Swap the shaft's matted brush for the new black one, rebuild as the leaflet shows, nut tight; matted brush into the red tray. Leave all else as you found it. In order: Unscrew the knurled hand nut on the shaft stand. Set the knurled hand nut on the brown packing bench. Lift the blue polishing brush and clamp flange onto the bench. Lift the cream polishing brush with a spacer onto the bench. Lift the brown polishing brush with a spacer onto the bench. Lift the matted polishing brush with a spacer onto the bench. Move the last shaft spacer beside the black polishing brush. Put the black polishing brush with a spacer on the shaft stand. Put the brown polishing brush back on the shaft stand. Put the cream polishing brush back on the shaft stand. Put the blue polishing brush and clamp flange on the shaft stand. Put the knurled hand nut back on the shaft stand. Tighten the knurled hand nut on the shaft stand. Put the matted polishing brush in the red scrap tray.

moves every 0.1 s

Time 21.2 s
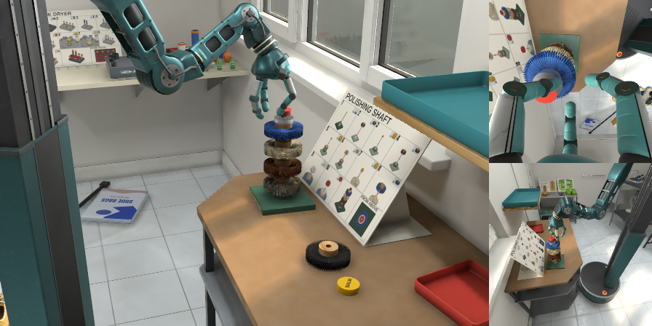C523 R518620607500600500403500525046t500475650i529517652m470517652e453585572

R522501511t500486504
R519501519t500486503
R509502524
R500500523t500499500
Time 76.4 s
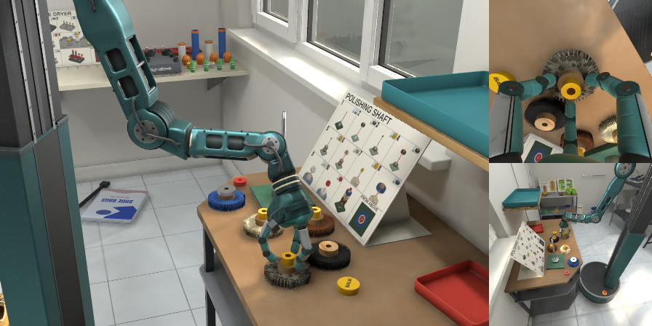C523 R525674520500600500444500583051t500467653i529517653m470517653e451607544

Rt500512500i490494500m511494500
Rt500512500i489494500m511494500
Rt500512500i489494500m511494500
Rt500502499i497498499m503498499
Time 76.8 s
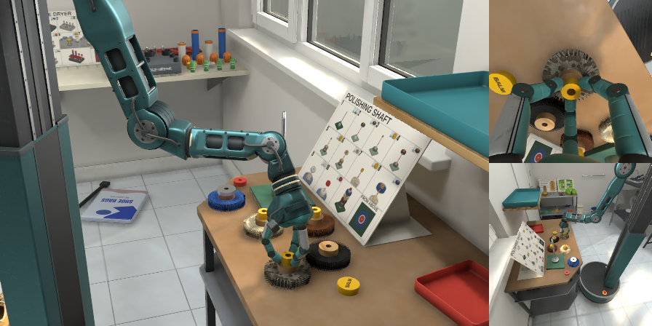C523 R525674520500600500444500583026t500479653i519511653m481511653e451607544

Rt500506497i493496496m507496496
Rt500510494i487492492m513492492
Rt500513494i484491491m516491491
Rt500512495i486492493m514492493
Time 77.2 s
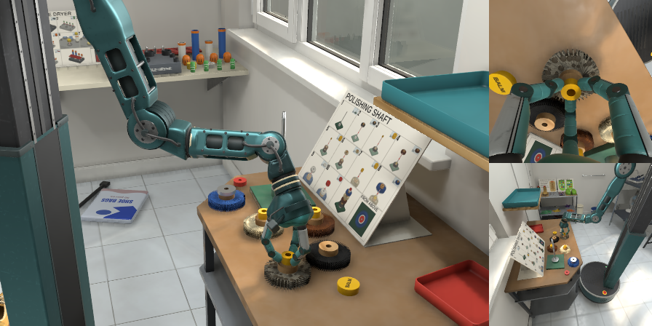C523 R525674520500600500444500583024t500480652i518510652m483510651e451607544

Rt500508497i490494496m509494496
hold
hold
R500494500i490494495
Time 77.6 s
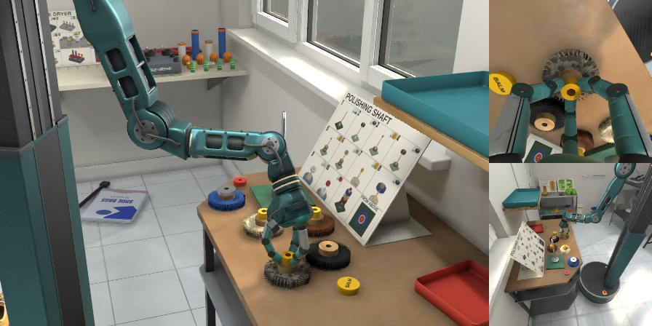C523 R525674520500600500444500583025t500480652i518511652m482510652e451607544

R502487501500499500500
R510483508500496500500
R521484518500492500500
R533489528500488500500
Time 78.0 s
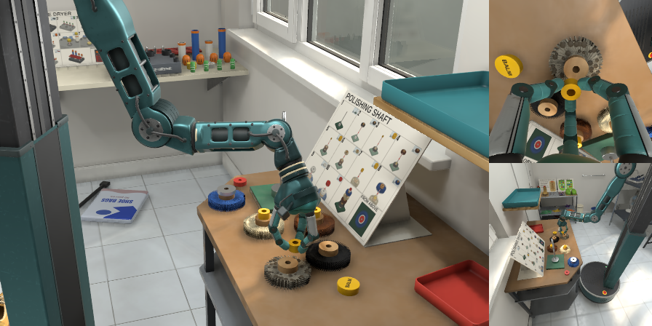C523 R531668524500600500438500579024t500480652i518511652m482510652e453606545

R540495533500486500500
R540498533500486500500
R536499530500487500500t500510496i489493494m511493495
R526499523501490500500t500511495i487492493m513492493
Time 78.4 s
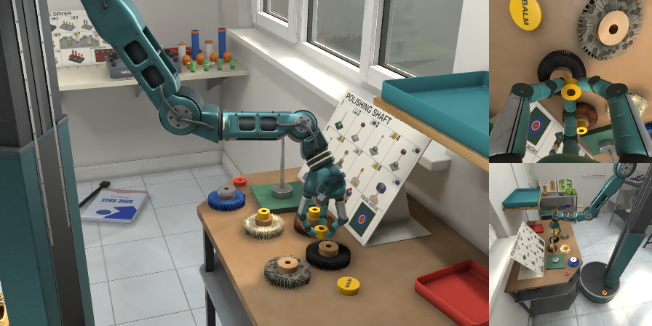C523 R547667538499600500424500565024t500480652i518510652m482510652e467600548

R516498514501493500500t500512494i485491492m514491492
R507499506
Rt500508497i491494496m509494496
R500500500500500499500i490493495
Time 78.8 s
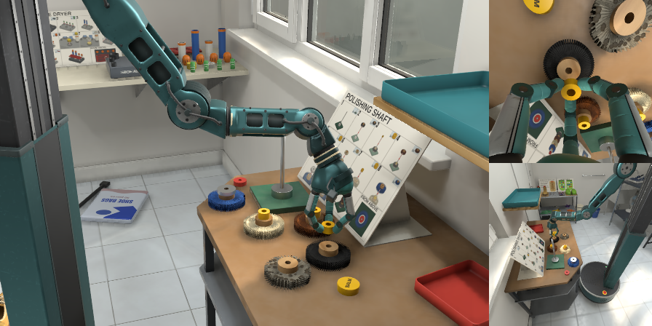C523 R550667540499600500421499562024t500480652i518510652m483510651e471597549

Ri490493495
Ri490493495
R500501500
R500504498i491493495
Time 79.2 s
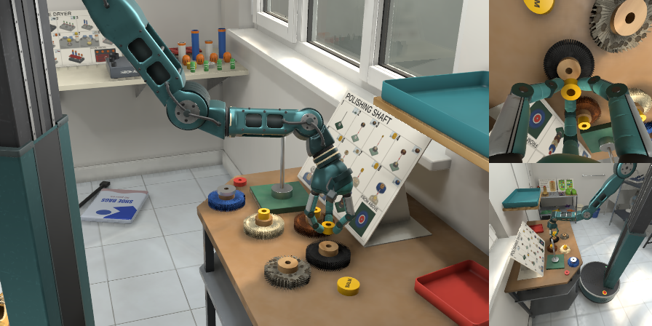C523 R550667540500600500421500562024t500480652i518510652m482510652e471598549

R500507496499500500500
R501510493i491493495
R502512492498500500500i491493495
R501511493i491493495
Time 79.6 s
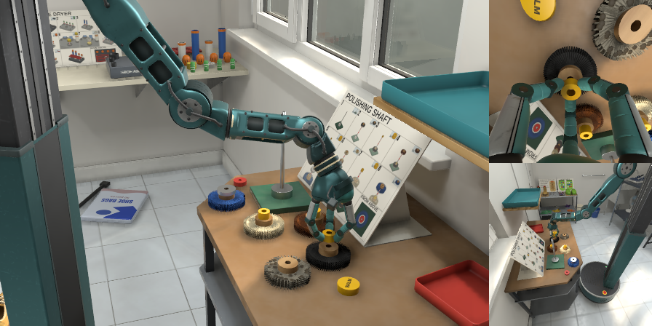C523 R550671537500600498421501562024t500480652i518511652m482510652e472597549

R501510496i491493495
R500508498i491493495
R500506500t500507497i493495497m507495497
Rt500502499i498498499m502498499
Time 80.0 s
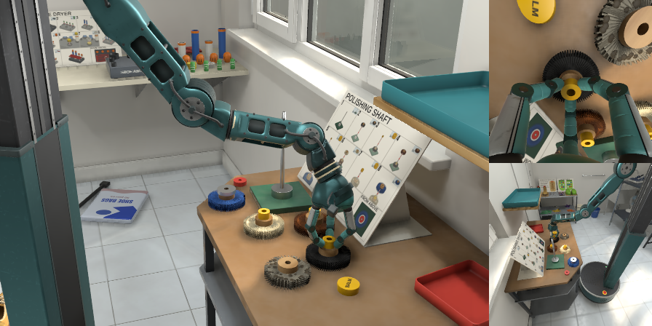C523 R550674537500600498421501562025t500480652i518511652m482510652e474596548

R500501500t500499500i501500500m499500500
Rt500499500m499501500
Rt500498500i501501500m498501500
Rt500498500i502501500m498501500
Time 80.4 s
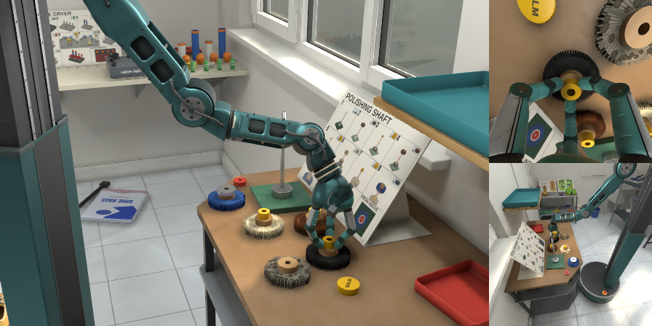C523 R550675537500600498421501562029t500478652i520512652m480511652e474596548

Rt500494500i505503500m495503500
Rt500494500m495503500
hold
hold
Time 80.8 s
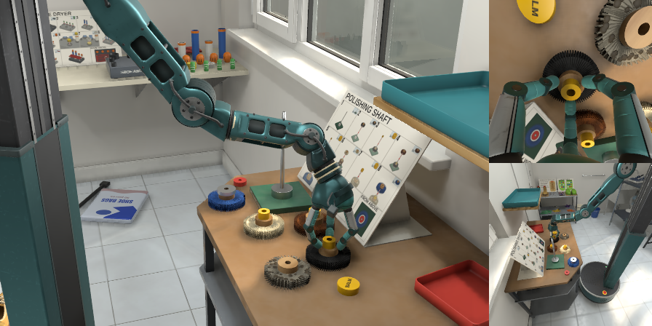C523 R550675536500600498421501562039t500472652i524514652m476514652e474596548

hold
hold
R500499500t500494500i505503500m495503500
R500498500t500488500i510506500m490506500
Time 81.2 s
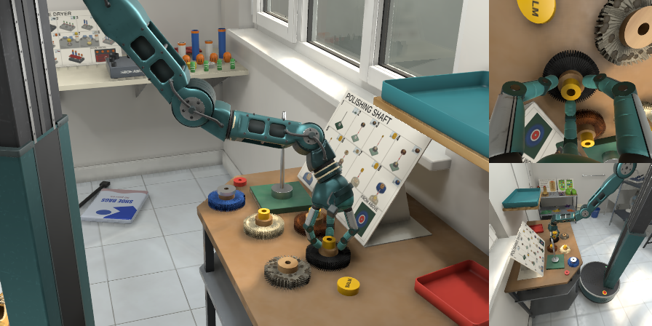C523 R550674536500600498421501562046t500468652i527515652m473515652e474596548

R500497500t500484500i514508500m486508500
R500496500t500482500i516509500m484509500
R500494500t500482500i517510500m483510500
R499492500500501500500t500482500i517510500m483510500
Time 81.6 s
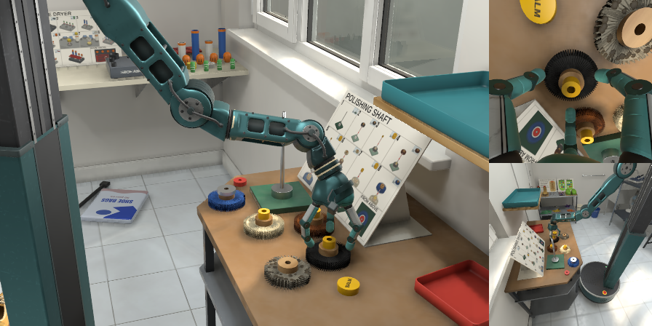C523 R550673537500600498421501562082t500449652i542525652m458525652e473596548

R497493500500503500500t500482500i517510500m483510500
R497494501500505499500t500483500i516509500m484509500
R496496501500506499500t500486500i513507500m487507500
R495498500501506499500t500490500
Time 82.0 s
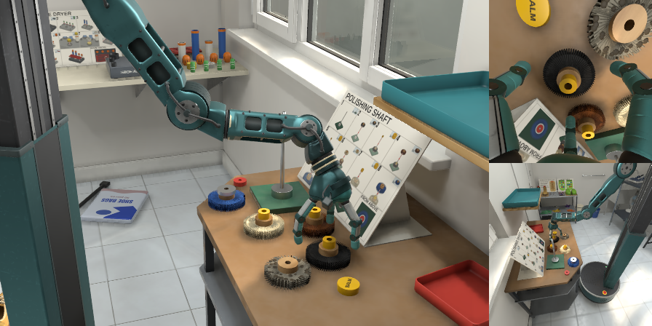C523 R549670537501600498426502567130t500426653i563537653m437537653e471597549

R495499500501506499500t500495500
R496499500500506499500t500499500
R496499501500506499500t500501500
R495499501500506499500
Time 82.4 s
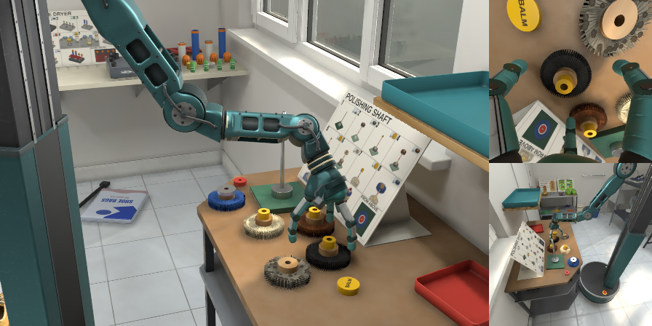C523 R547670537502600499431503573135t500424653i565538653m435538653e469599549

R495499501501506499500
R495499500501506500500
R496498500500507500500
R495499500500507499500
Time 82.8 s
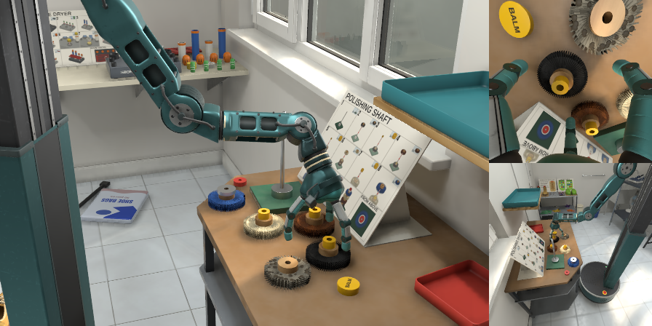C523 R545669537503600499440503580134t500424653i565538653m435538653e468599550

R495499501500506499500
R495499500500506499500
R495498500501506499500
R495499500501506499500
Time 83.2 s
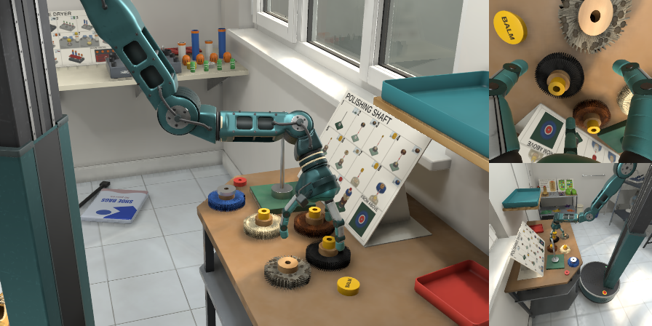C523 R543669537505600500447503585134t500424653i565538653m435538653e466601550

R496499501500506499500
R495499501500506500500
R496499501501506500500
R496499500501505499500
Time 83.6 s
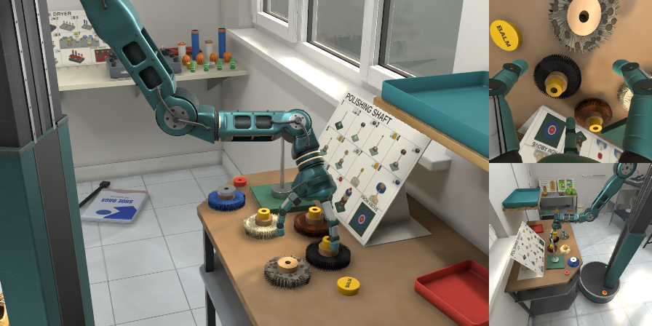C523 R541668537506600500455503589134t500424653i565538653m435538653e464601550

R497499500500504499500
R497500500500503500500
R499500500500502500500
R499500500
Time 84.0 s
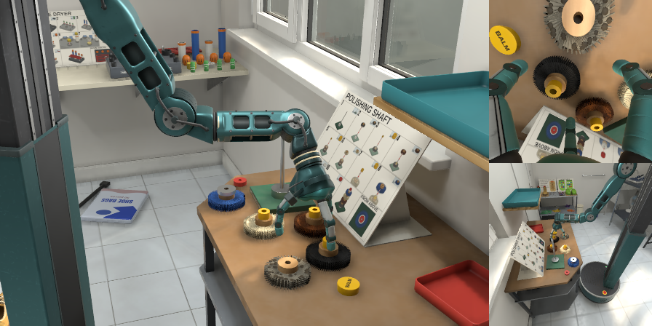C523 R540668537507600500458503591134t500424653i565538653m435538653e464602550

hold
hold
hold
R499504500
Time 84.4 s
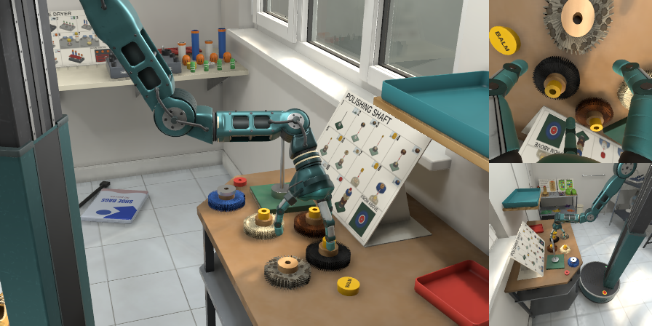C523 R540668537507600499458503591134t500424653i565538653m435538653e463602550

R499510501
R498519501
R498524501
R499525500
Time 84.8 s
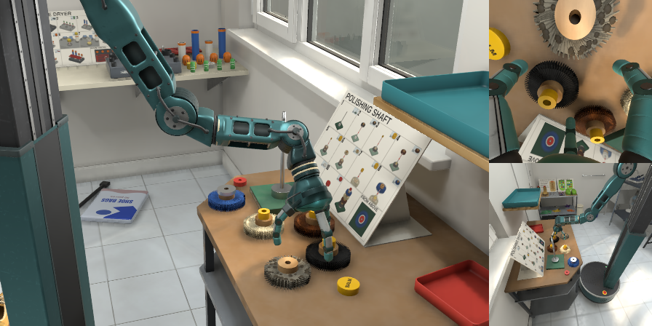C523 R539676538506600499458503591134t500424653i565538653m435538653e464601550

R501521500
R502515500
R501510500
R500506500
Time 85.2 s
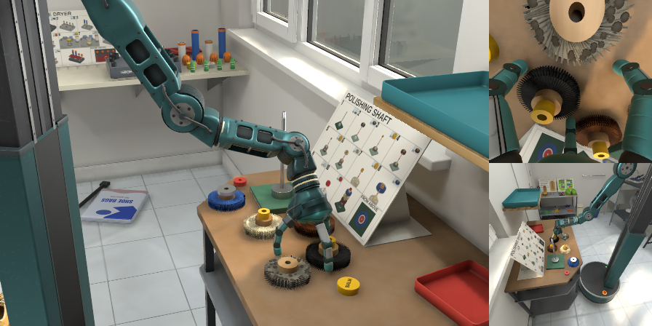C523 R540682538507600499458503591134t500424653i565538653m435538653e468599551

R500502500
hold
Rt500503500i498499500m502499500
R500500500500501500500t500509500i493496500m507496500
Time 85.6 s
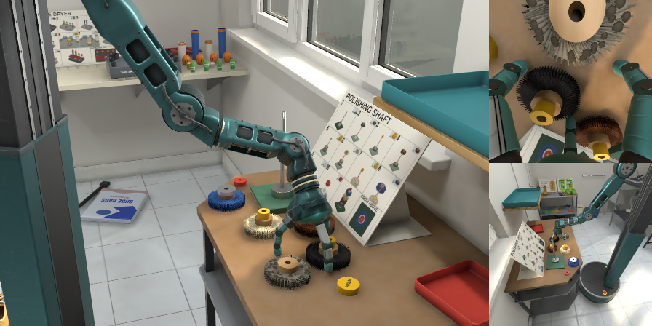C523 R540682538507600499458503591132t500426653i564537653m436537653e468599551

Rt500512500i490494500m510494500
Rt500510500i490494500m510494500
Rt500502500i490494500m510494500
Rt500492500i490494500m499501500
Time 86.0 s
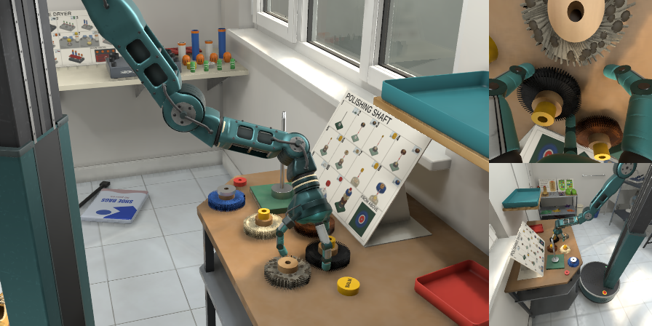C523 R540683538507600499459503591112t500434652i554531653m443533653e468599551

Ri490494500
Ri490494500
Rt500508500i497498500m507496500
Rt500517501i491495499m517490500
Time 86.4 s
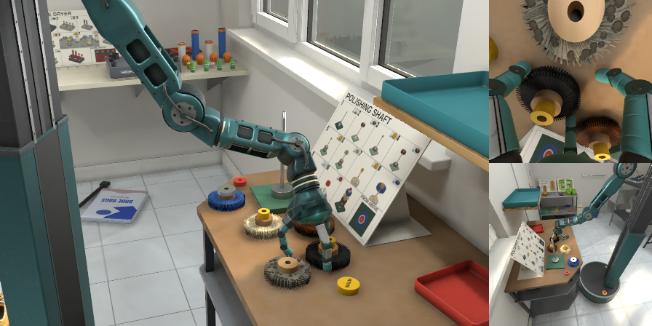C523 R540683538507600499459503591105t500431653i543525653m445532653e468599551

Rt500510500i497498500m503498500
Ri496497499m504498500
Rt500512500i491495498m513493500
Rt500517500i483490496m524487499
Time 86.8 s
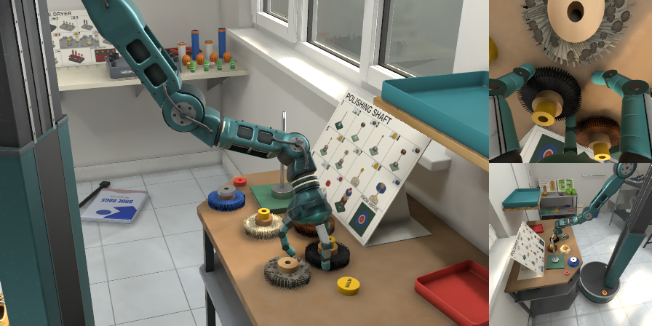C523 R540683538507600499459503591097t500435652i535520651m444532652e468599551

Rt500518500i484491496m525486499
Rt500522499i486492496m529484497
Rm527485497
Rt500522499i496498499m527486497
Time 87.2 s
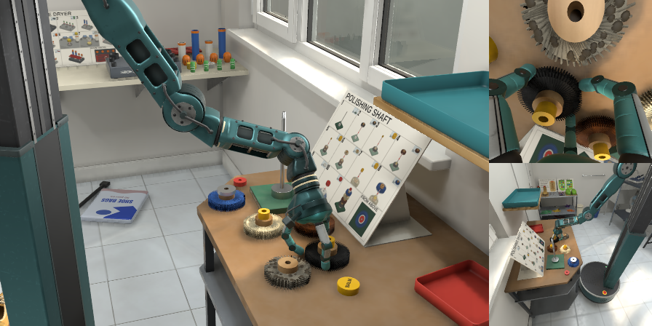C523 R540683538507600499459503591083t500436652i519511647m445532652e468599551

Rm527486497
R500499500m527486498
R500495500m528486498
R500490500m528486498
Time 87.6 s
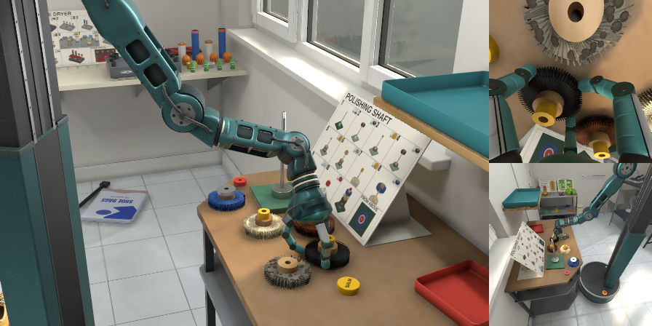C523 R540681538507600499459503591083t500436652i519511647m444532652e468599551

R500480501500499500500m528486498
R500470502500498500500m528487498
R499460507500496500500m529487498
R498454512500494500500m529487498
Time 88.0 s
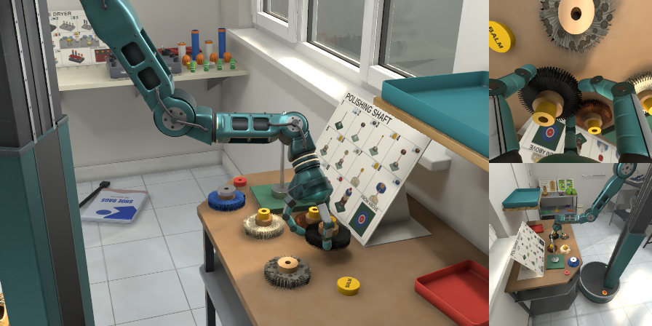C523 R540668540507600500455503589083t500436652i519511647m444532652e463602551

R497453519500490500500m529487498
R497453524500486500500m529488498
R496454528500484500500m529488498
R496455529500484500500m529488498
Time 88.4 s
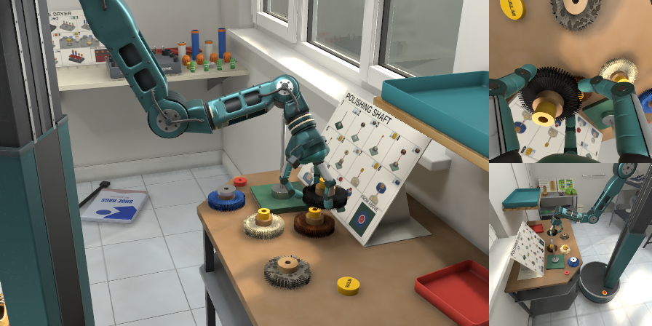C523 R538648550508600501439504579083t500436652i519511647m444532652e459604553

R496456530500484501500m529488498
R496455530501483501500m530489498
R496457532501483500500t499520500m530489498
R494459534500483500500t499520500m530489498
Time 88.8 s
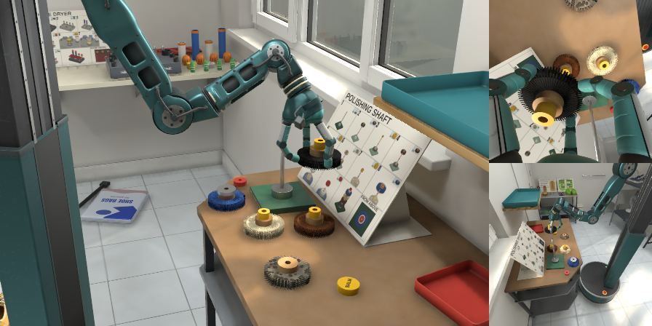C523 R536630563507600502422504562083t500436652i519511647m444532652e460603557

R491462537500482500500t499520500m530489498
R489466540500482501500t499520500m530490498
R487472543501482501500t499520500m530490498
R484478545501482501500t499520499m530490497
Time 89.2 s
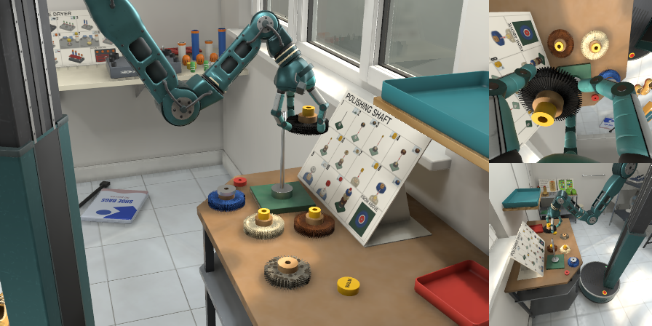C523 R531617580506600504408504539083t500436652i519511647m444532652e463601563

R482484546500482500500t499520499m531490497
R481490546500483500500t499520499m531491497
R483495540501486500500t499521500m531491498
R485498532501489500500t499521500m531491498
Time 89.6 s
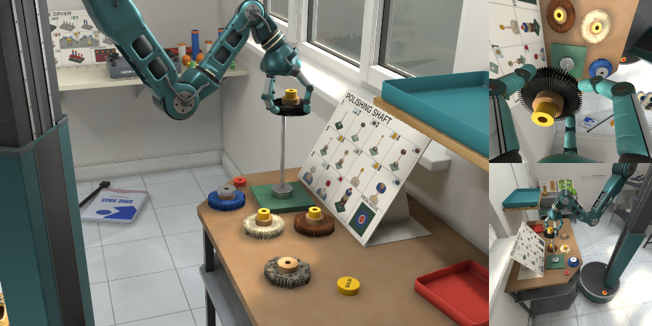C523 R523614597505600505402504518083t500436652i519511647m445532652e461600570

R490499522501492500500t499521500m531491498
R494500513t499521500m531492498
R498500506501498500500t499521500m531492498
Rt499521499m531492497
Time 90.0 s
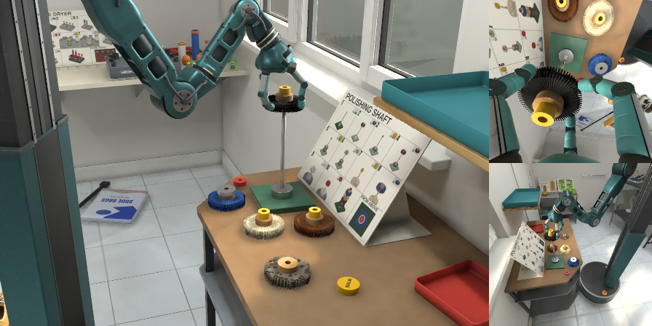C523 R521614603505600506401504512083t500436652i519511647m445532652e460600573

Rt499521499m531492497
Rt499521499m532493497
Rt499520500m532493498
R500502499t499520500m532493498
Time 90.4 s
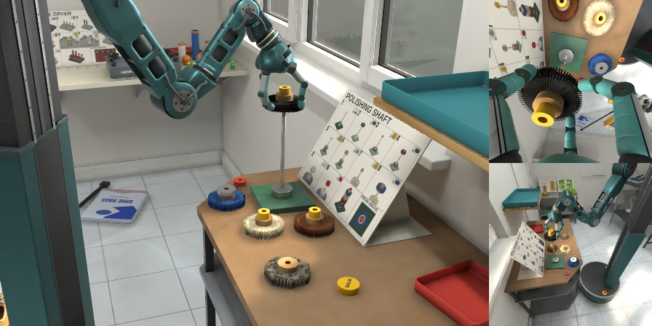C523 R521614603505600506401504512083t500437652i519511647m444532652e460600573

R500505499t499520500m532493498
R500507499t499520500m532493497
R500509500t499520500m532494497
R500510500t499520500m532494497
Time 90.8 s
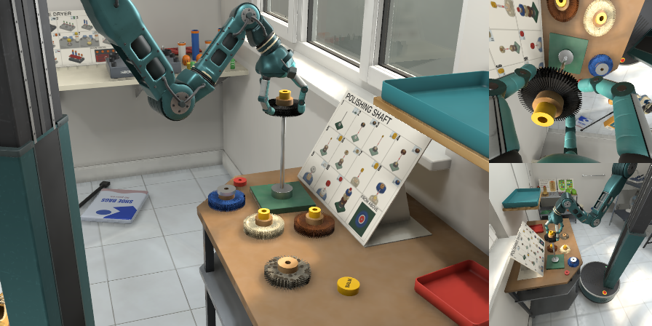C523 R521617602504600506401504512083t500436652i519511647m444532652e459600572

R500511500500500499500t499520500m532494497
R500514500t499520500m533494498
R500516500t499519500m533494498
R499517500t499519500m533495498
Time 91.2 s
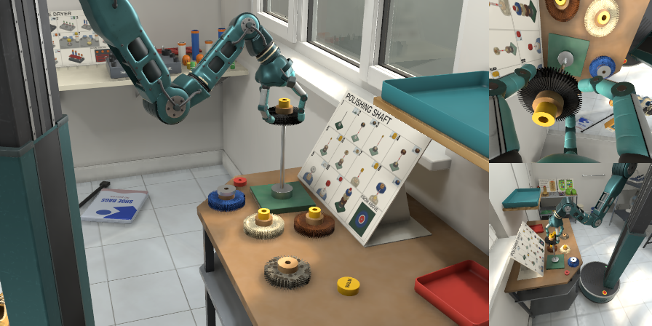C523 R521623603505600506401504512083t500436652i519511647m444532652e456602570

R500518499t499519500m533495497
R500520499503500498500t499519500m533495497
R500521499505500497500t499519500m533495498
R499523498505500496500t499519500m533495498
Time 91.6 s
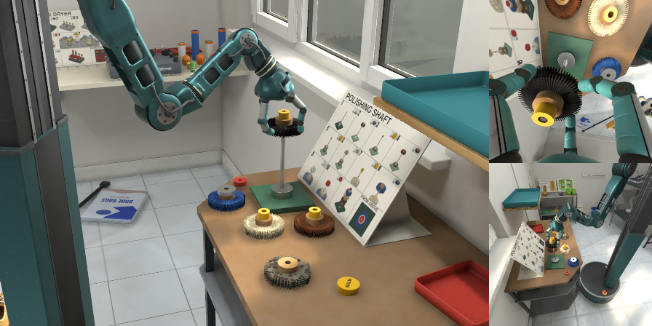C523 R521632603508599510401506512083t500436652i519511647m444532652e451605566

R499526499504500496500t499519500m533495498
R499531499t499519500m533495497
R500535499501500499500t499519500m533495498
R500537499t499519500m533495498
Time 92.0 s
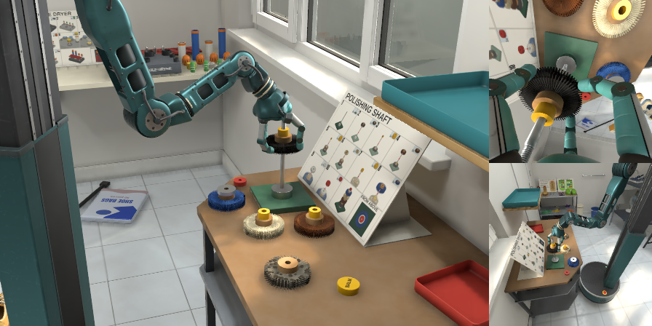C523 R521645603510599513401509512083t500436652i519511647m444532652e446607562

R500537499t499519500m533495498
R499537499t499519500m533495498
R500537499t499519500m533495498
R500537499t499519500m533495498
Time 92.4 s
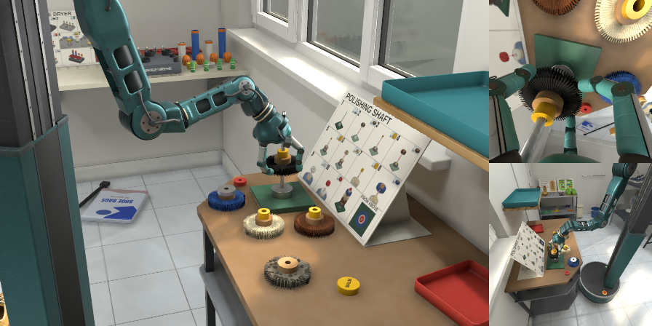C523 R521660603510599513401509512083t500436652i519511647m444532652e443608561

R500536499t499519500m533495498
R499529499t499519500m533495498
R499521499t499519500m533495498
R500514499t499519500m533495498
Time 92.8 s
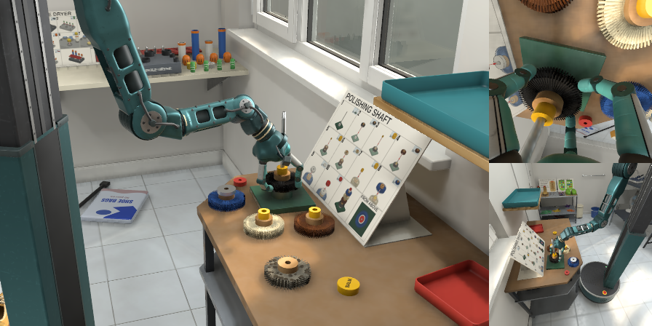C523 R521672603510599513401509512083t500436652i519511647m444532652e443608561

R500510499t499515500m523491499
Rt500505500m508499500
Rt500499500m499500500
Rt500499500i501501500
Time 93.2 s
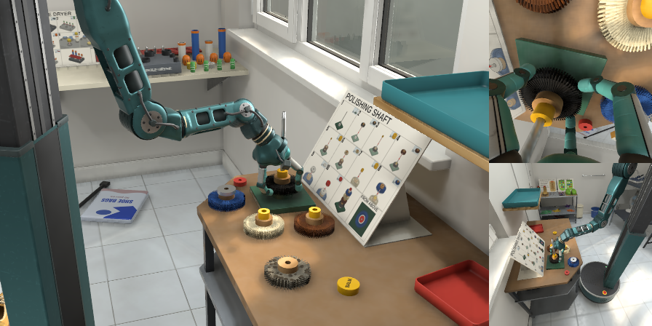C523 R521674602510599513401509512086t500435652i519511647m442533652e443608561

R500500500t500498500i502501500m499501500
Rt500498500i503502500m499501500
Rt500495500i508505502m496502501
Rt500492500i520512504m491505500
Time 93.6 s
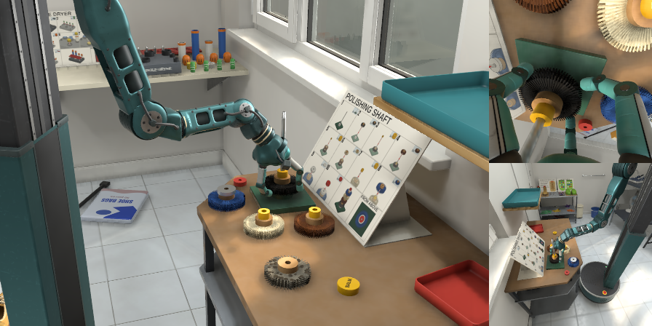C523 R521674602511599513401509512095t500431652i524514648m439535652e443608561

Rt500490500i530518505m488507500
Rt500489501i535520504m489506500
Rt500494500i528516501
Rt500499501i517510500m499501501
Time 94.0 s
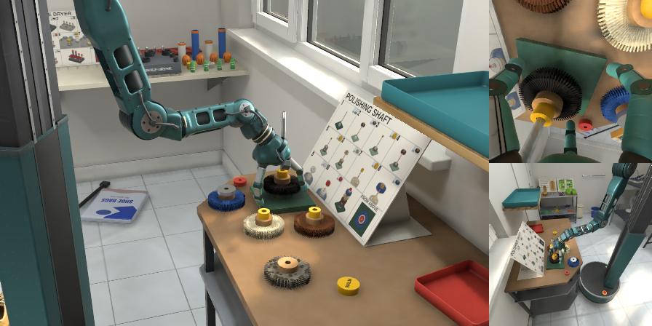C523 R521674602511599513401509512140t500420652i561535653m427542652e443608561

Rt500503500i508505499m502499501
Rt500504500m504498500
Rm504498500
Rt500501500m504498500
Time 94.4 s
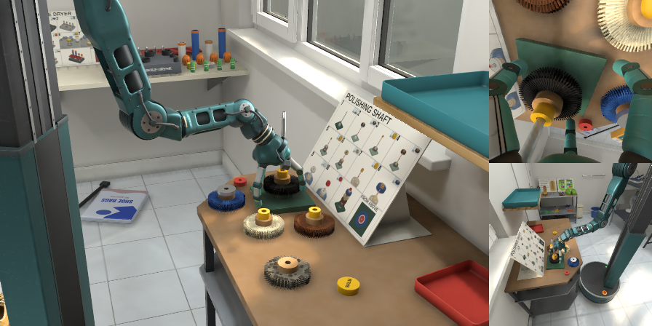C523 R521674602511599513401509512137t500424652i566538653m431540653e443608561

Rm503498500
hold
hold
R499495498
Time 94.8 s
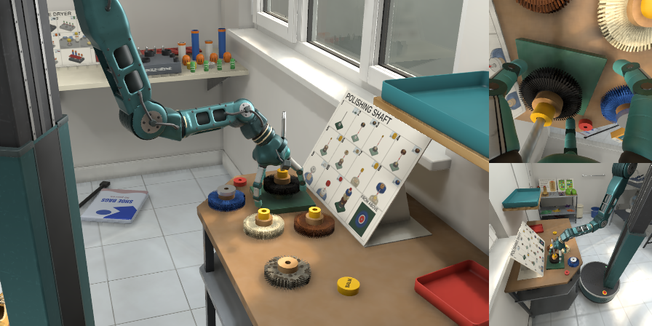C523 R521673602511599513401509512136t500423652i566538653m434538653e443608561

R497489496t500501500
R491482488
R484479478
R481481467500501501500
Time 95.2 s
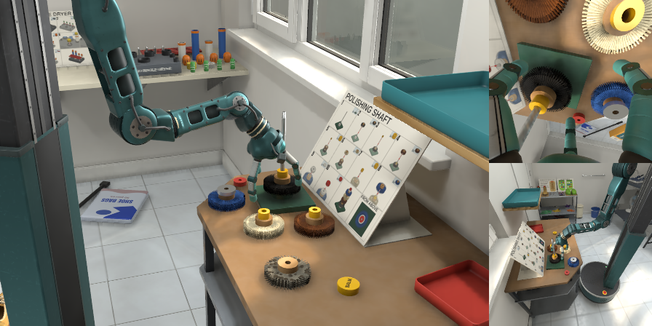C523 R518667598511599513401509512135t500425653i566538653m434538653e438610557

R484486459499502501500
R503495459498505502500
R524502462498507503500
R539507466497509503500
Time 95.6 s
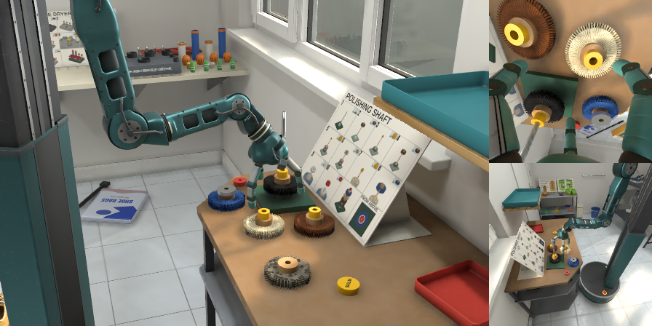C523 R520664579509599511402506519135t500425653i566538652m434538653e435610553

R542508468496509503500
R539507472497508503500
R533506474497507502500
R523504481498505501500
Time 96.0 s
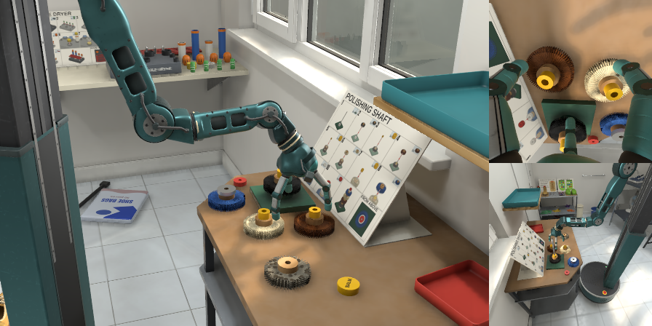C523 R534667569505600506404503529135t500425653i566538652m434538653e450607555

R514502488498504500500
R507501495499502500500
hold
hold
